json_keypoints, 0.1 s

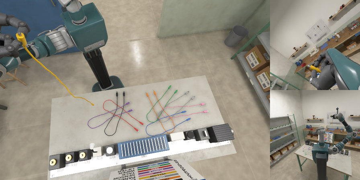R 472 -157 907, 62 77 -17, 78 -63 0, 2, tips 18 34 106, 19 57 108, 6 45 62, -10 43 56, -22 42 51. Base. Camera 758 -61 1142, -33 19 -92, 48 88 1
{"arm": {"points": [397.8, -249.1, 927.3, 463.5, -150.2, 906.9, 480.3, -163.7, 907.0], "thumb": [18.4, 34.3, 105.9], "index": [18.8, 56.9, 107.7], "middle": [6.3, 44.7, 62.3], "ring": [-10.0, 43.1, 56.0], "little": [-21.9, 42.1, 51.1]}, "base": [0.0, 0.0, 0.000]}

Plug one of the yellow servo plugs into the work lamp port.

{"arm": {"points": [397.3, -247.7, 927.6, 463.6, -149.3, 907.2, 479.2, -161.8, 907.3], "thumb": [18.3, 36.4, 104.7], "index": [19.5, 52.9, 105.6], "middle": [6.3, 44.7, 62.2], "ring": [-10.1, 43.3, 55.7], "little": [-21.6, 42.1, 51.3]}, "base": [21.0, 40.9, -0.093]}
